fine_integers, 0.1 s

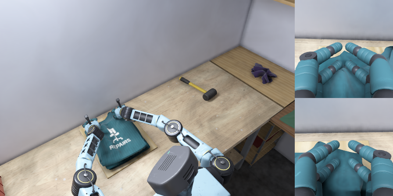R 800 -113 960, 78 -1 -62, -1 -100 1, 13, tips 19 -15 131, 19 15 131, -19 15 131, -19 -15 131. L 786 81 984, 84 -11 -53, -6 -99 11, 4, tips 18 10 131, 19 -10 131, -19 -10 131, -19 11 131. Base. Camera -151 232 2049, 61 -37 -71, -56 -83 -5
80043,-11290,95969,28218,-85,13593,1325,1857,-1459,13125,1857,1487,13108,-1857,1519,13118,-1857,-1474,13121,78614,8087,98369,26480,73,14454,402,1842,989,13053,1857,-1034,13059,-1857,-1022,13061,-1857,1051,13054,0,0,0

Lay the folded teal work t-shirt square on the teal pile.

80124,-11404,95696,28207,-77,13580,1356,1857,-1480,13132,1857,1510,13135,-1857,1920,13219,-1857,-1573,13123,78700,7922,97378,26483,69,14450,11,1842,788,13053,1857,-634,12959,-1857,-622,12961,-1857,651,12954,-1,1,-4
